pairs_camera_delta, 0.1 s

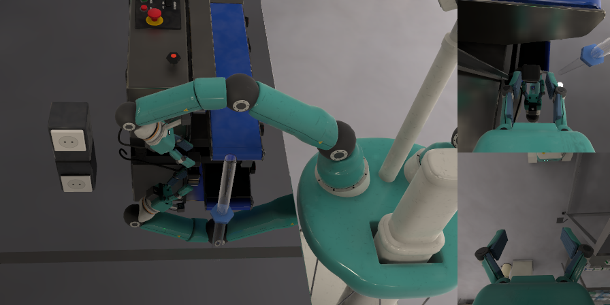R 664 -490 1839, -10 61 78, -99 0 -12, 96. L -115 6 1661, 59 42 69, 13 80 -59, 46. Camera 1380, 9 -61 -78

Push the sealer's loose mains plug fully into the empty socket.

R: position x=+0 y=+0 z=+0 | L: position x=+2 y=+6 z=+10 rotation rx=+0.0 ry=+0.1 rz=-0.1
